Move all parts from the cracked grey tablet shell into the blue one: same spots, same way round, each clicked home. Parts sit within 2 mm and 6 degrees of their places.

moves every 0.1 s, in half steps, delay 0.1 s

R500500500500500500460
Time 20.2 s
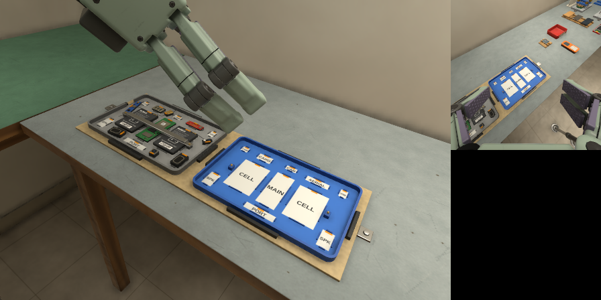C538 R506533323566572523529504404120e383525313

R487508507497494503460
R466518518491484505460
R440534534484468510460
R415548549480456515460
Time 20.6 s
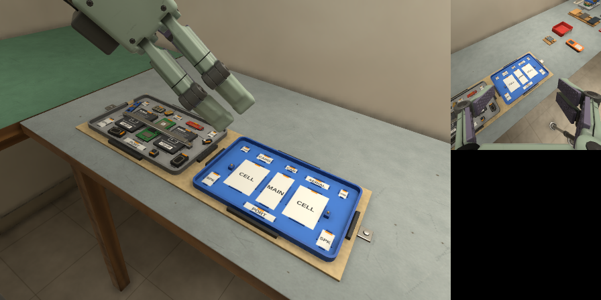C538 R500537327560575526540500408100e380526308

R401556556480446515460
R395556558482442515460
R397556557486442514460
R399556557490442514460
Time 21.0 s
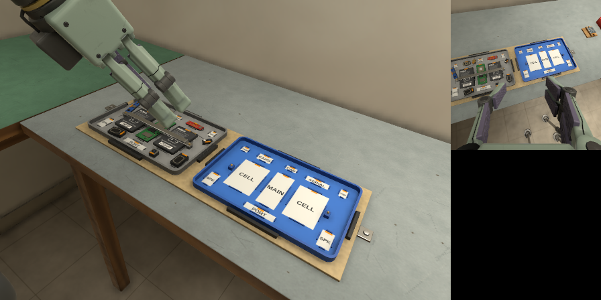C538 R481547337542584534569494428068e374527295

R395556558494440513460
R397554557497440510467
R399554557501440508500
R399554557505440509500
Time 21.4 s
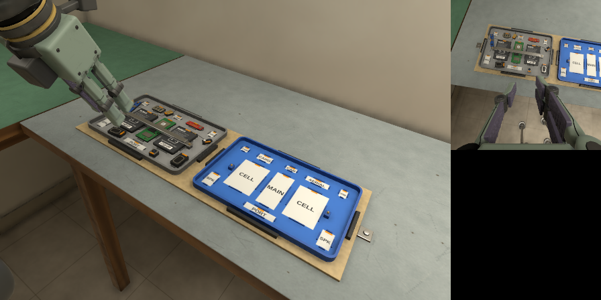C538 R459559349519588543593497464032e371524281

R397554557509438507500
R395554558512438504500
R412544550514448504500
R433534538511462502500
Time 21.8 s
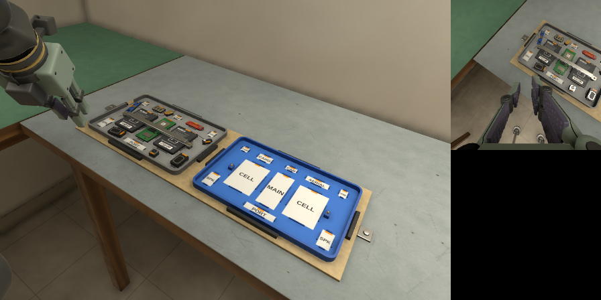C538 R437571361495586551600502508021e371521273

R459520523509476501500
R482508510
hold
R501500502501500502500
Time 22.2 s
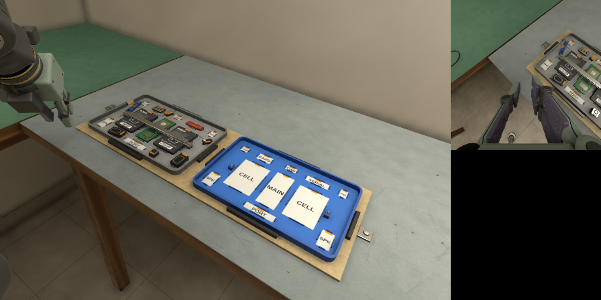C538 R430575365486583554597501522021e371521272

hold
hold
R511494507496494495500
R529488517489486487500
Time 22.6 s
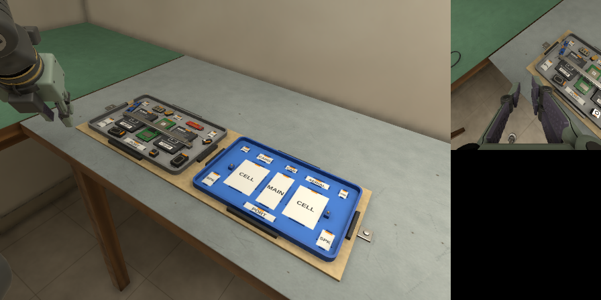C538 R430575365486583554597502523021e371521272

R551488531480472479500e516498600
R570494543474460473500e529510638
R584506551469454471500
R584516551465452474500
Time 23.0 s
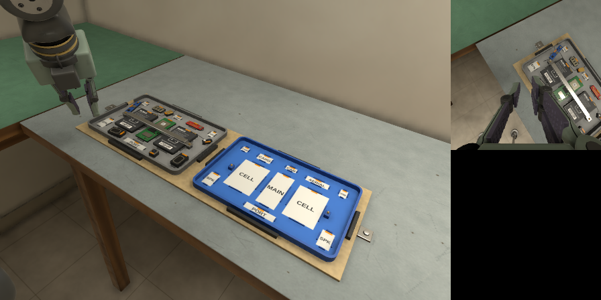C538 R442573373490592537589491545021e375520292

R586524551464448477500
R586534551466448480500
R572540543472456487500
R556540533478466491500
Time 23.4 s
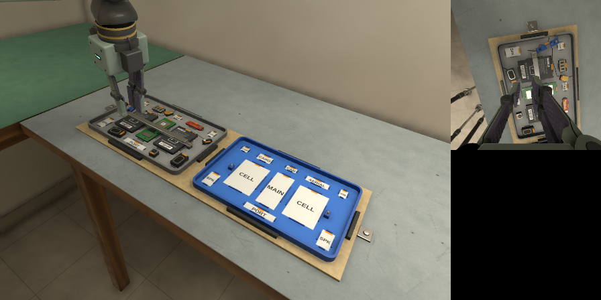C538 R460579384497600509564495576021e389519319

R533530520485478495500
R513514508
hold
hold
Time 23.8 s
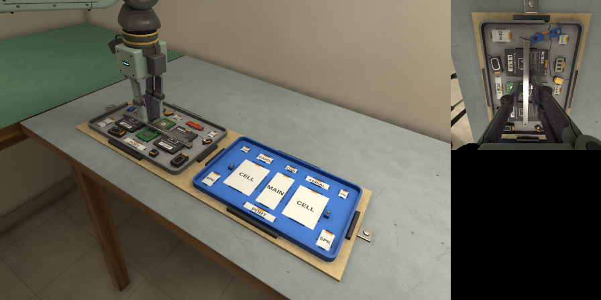C538 R466584387499600499554501584021e398523329

hold
R501508502
R503516501
R502522499
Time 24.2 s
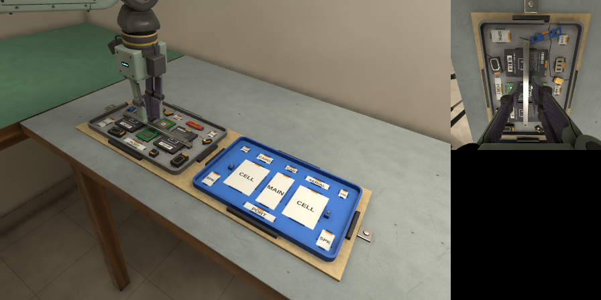C538 R466585387500600500554500584021e397523329

R502520499
R500512500
hold
hold
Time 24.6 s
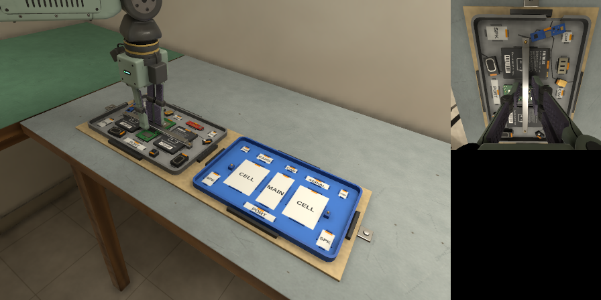C538 R466589387500600500554500584021e397525330

hold
R500500500499500498479
hold
hold
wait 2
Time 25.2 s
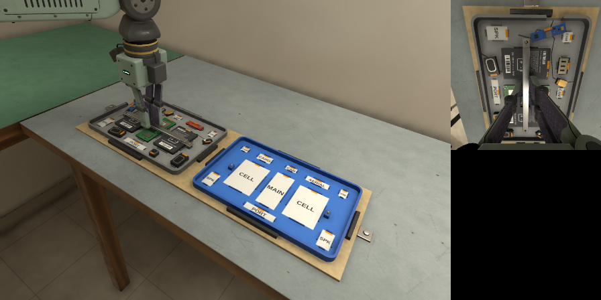C538 R466588387500600500554500584012e397525330

hold
hold
hold
R500490500
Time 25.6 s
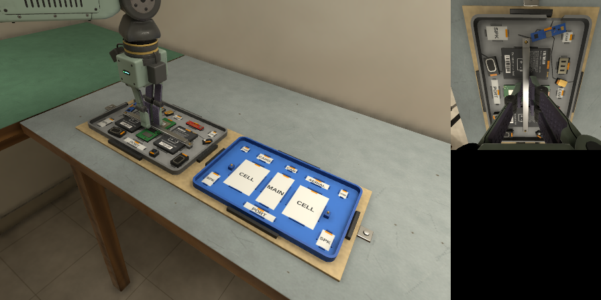C538 R466589387500600500554500584011e397525330

R500472500
R509464501
R523470505
R553480511
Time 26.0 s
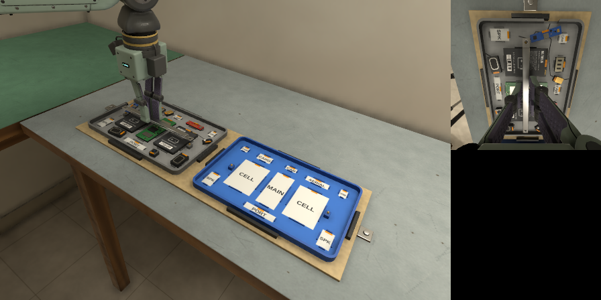C538 R467584387501600500554500584011e397523329

R593482518
R620488522e589498562
R627496523e598504561
R625510524e600510554
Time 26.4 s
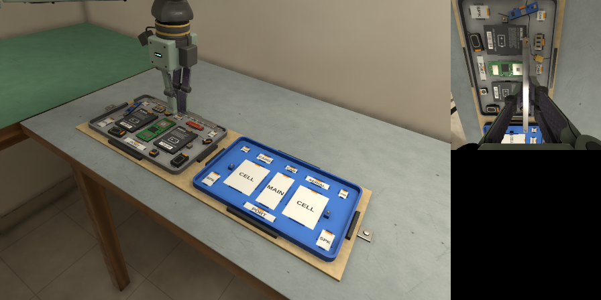C538 R485580391500600499554501584011e411521339

R628520525e607518551
R612530522
R589534518
R553526511504500499500
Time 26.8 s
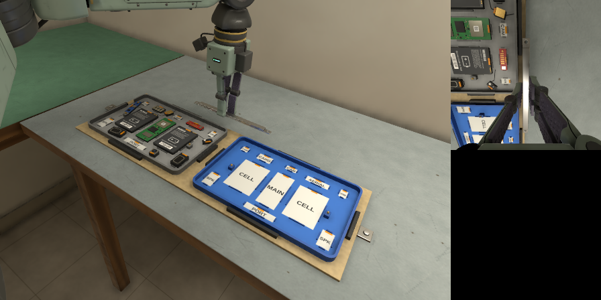C538 R511584396500600499554501584011e433525350

R523514505
hold
hold
hold
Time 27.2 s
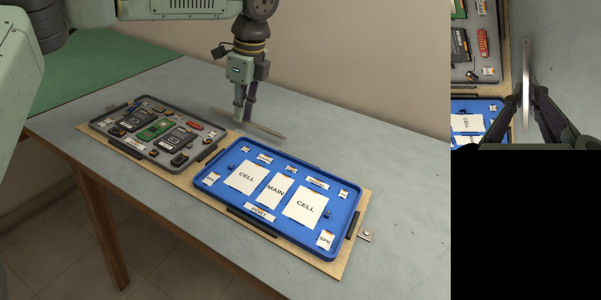C538 R517587397500600500554500584011e439526352

R499508498500502500500
R499518498
R500522500
R500518500
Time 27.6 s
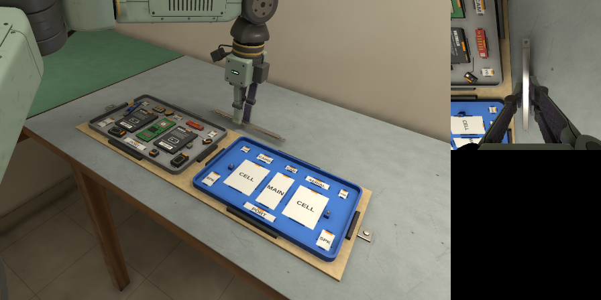C538 R517589397500600500555500584011e439527352

R500512500
R498508501
R500506500
hold
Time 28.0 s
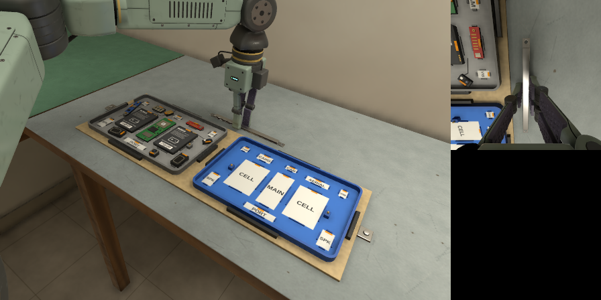C538 R517592397500600500555500584011e439529352

R500502500
hold
R500502500501500502510
R500502500501500502504
hold
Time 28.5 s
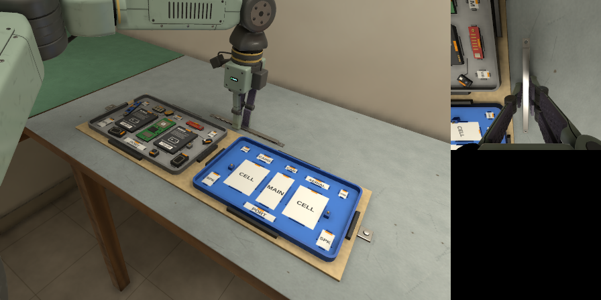C538 R517592397500600500554500584013e438529352

R500500500500500500500
R500496500
R500474500
R497452499500502500500
R485456495502508499500
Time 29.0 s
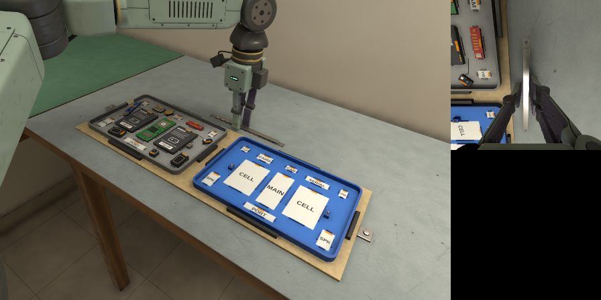C538 R517591397500600500554500584015e439528352

R466472488504518499500
R433480479509538497500
R404476468514556497500
R389478461516564498500
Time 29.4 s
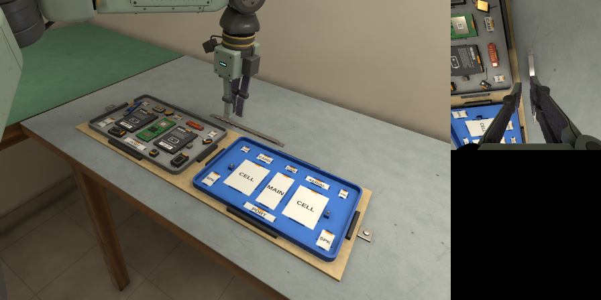C538 R510583394502600504567496574015e429524348

R386484459517566500500
R387490461518564502500
R384494460518566504500e380526413
R384500460519566506500
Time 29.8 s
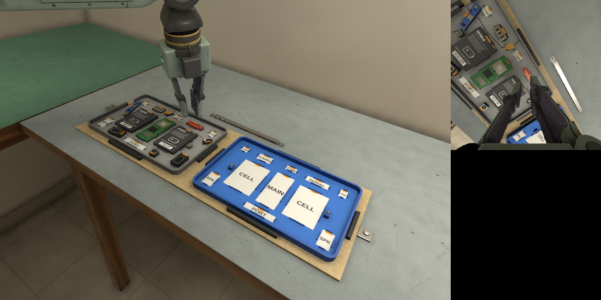C538 R486579386507599516593488535015e402523334

R387504461520564508500
R384510460520564510500
R389514461521560512500
R411518470517550511500
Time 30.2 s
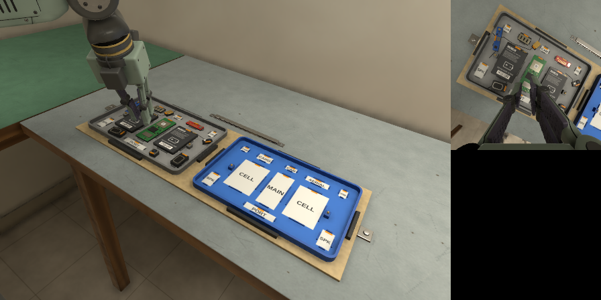C538 R461580377512596527599491486015e380531311

R435518478512536509500
R466512488506520504500
R488506496
R500502500501500502500
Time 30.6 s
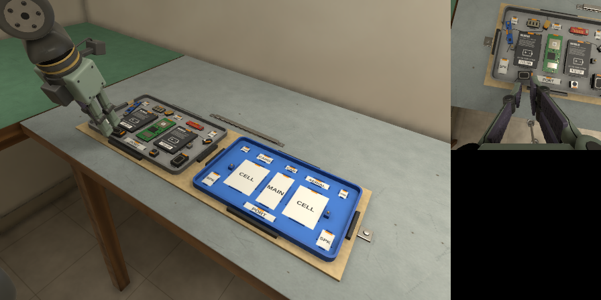C538 R447583372515593533591499460015e370540294

hold
hold
R504502511500500500526
R508504523
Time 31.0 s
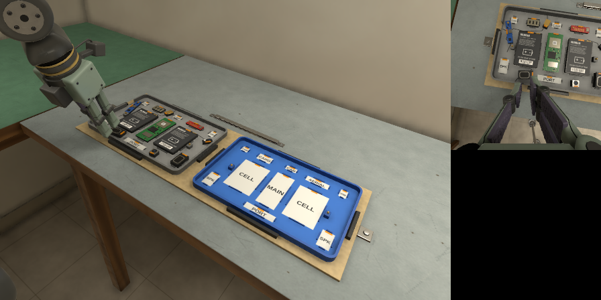C538 R447583372514593533591500459015e370539294

R510506524
R509506520
R509506518
R509506518500500500500
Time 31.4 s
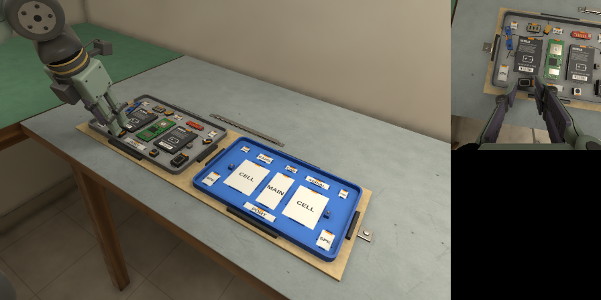C538 R449584377514593533591500459038e372539298

R505510513
R501514504
R502518499
R502518499
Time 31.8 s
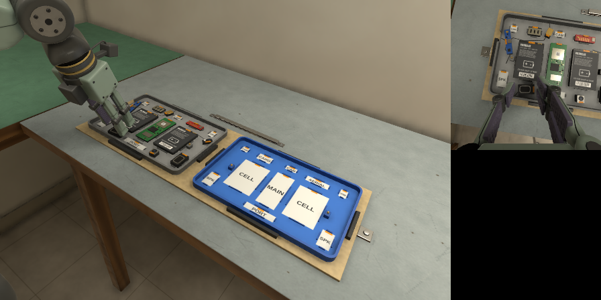C538 R450587379514593533591500459041e373540301

R500510500
hold
hold
hold
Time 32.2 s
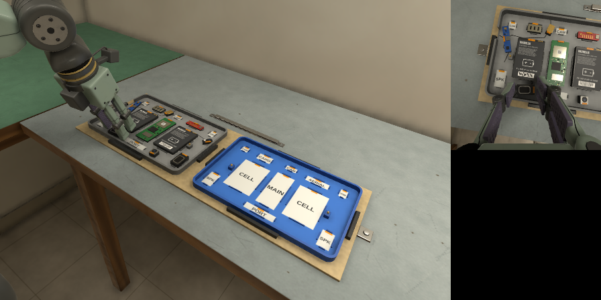C538 R450589379514593533591500459041e373541301

R500502500500500500481
hold
hold
hold
hold
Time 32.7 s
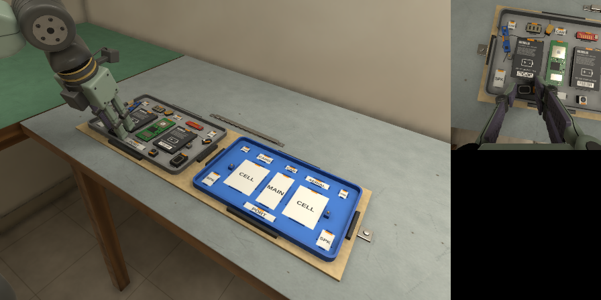C538 R450589379515593533591500459033e373541301

hold
hold
hold
R498492501
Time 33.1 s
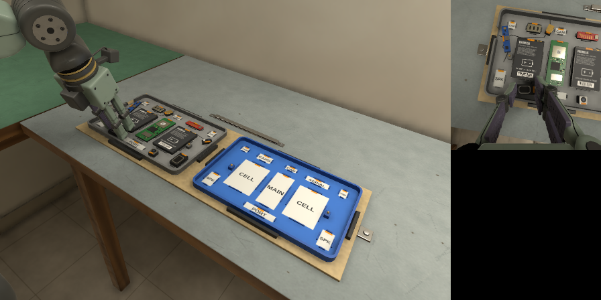C538 R450589379515593533591500459033e373541301

R498474501
R507464495498494501500
R521470488496486499500
R546478475494468500500
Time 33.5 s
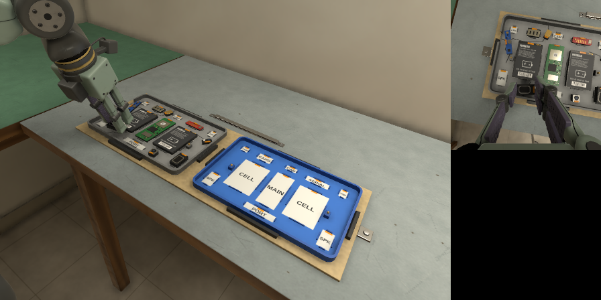C538 R451584379513594532593500462033e373539301

R577478458489442500500
R597480445488426502500
R604488440491420503500e591422595
R604496440494420502500e603458606
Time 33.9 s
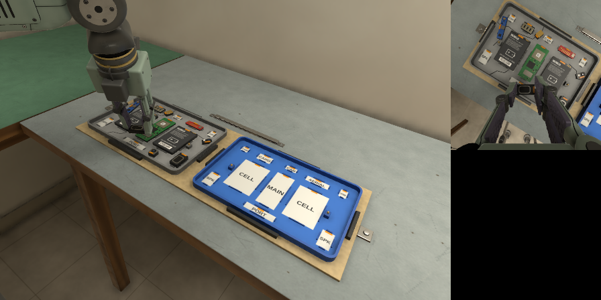C538 R471579367497596528599500512033e388521318

R603502443499420503500e616466601
R603508443503418503500e632476598
R604514440506418506500e646484591
R592520447508430506500e636486567
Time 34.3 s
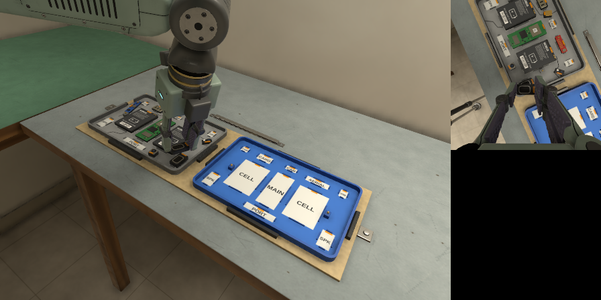C538 R490580357480595523580502560033e408516335

R573524460510446503500
R546518473507464502500
R519510489
hold
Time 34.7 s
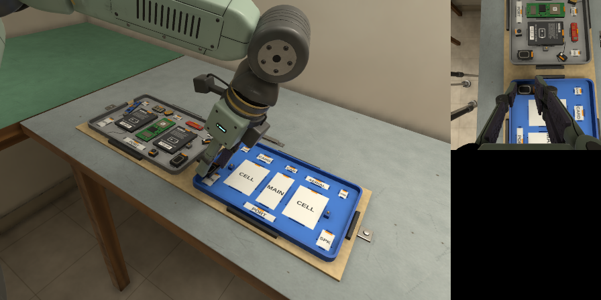C538 R503584349469593520555500584033e432513345

hold
hold
R500504500
R500510500500498500500
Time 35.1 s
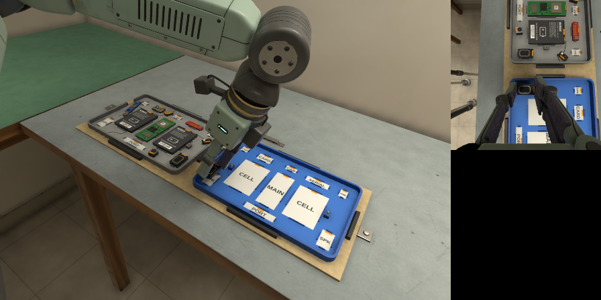C538 R503585349470593519555500584033e433514345

R500516500
R500518500
R500514500
R500508500
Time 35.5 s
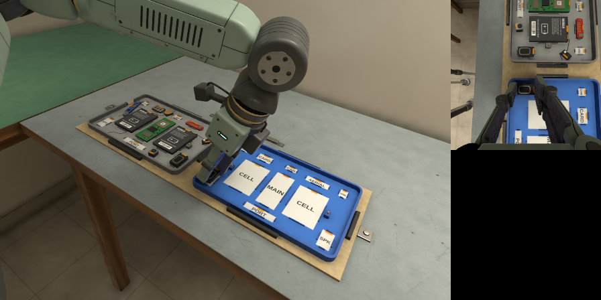C538 R503588349470593519554500584033e433515346

R500504500
hold
hold
R500502500500500500510
R500502500500500500504
